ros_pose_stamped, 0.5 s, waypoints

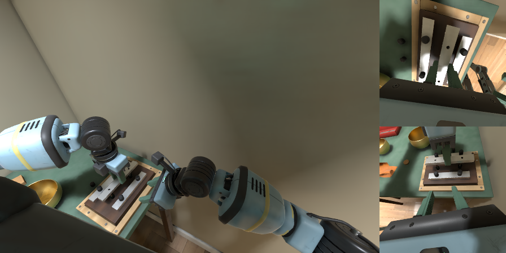R 322 228 961, -6 74 -67, 100 7 0, 44. L 346 361 934, 0 -1 -100, -14 -99 1, 23. Base. Camera 126 27 1428, 73 24 -64, 32 -95 0
right_pose: {position: {x: 0.3223, y: 0.2283, z: 0.9612}, orientation: {x: -0.622, y: -0.669, z: -0.276, w: 0.300}}
right_gripper: {position: 0.0437}
left_pose: {position: {x: 0.3458, y: 0.3613, z: 0.9337}, orientation: {x: 0.997, y: -0.071, z: -0.002, w: 0.006}}
left_gripper: {position: 0.0232}
base: {forward: 0.0000, left: 0.0000, turn_left: 0.000}

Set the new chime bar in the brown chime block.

right_pose: {position: {x: 0.3223, y: 0.2283, z: 0.9612}, orientation: {x: -0.622, y: -0.669, z: -0.275, w: 0.299}}
left_pose: {position: {x: 0.3427, y: 0.3648, z: 0.9264}, orientation: {x: 0.998, y: -0.067, z: -0.003, w: 0.002}}
left_gripper: {position: 0.0000}
base: {forward: 0.0001, left: -0.0001, turn_left: 0.000}
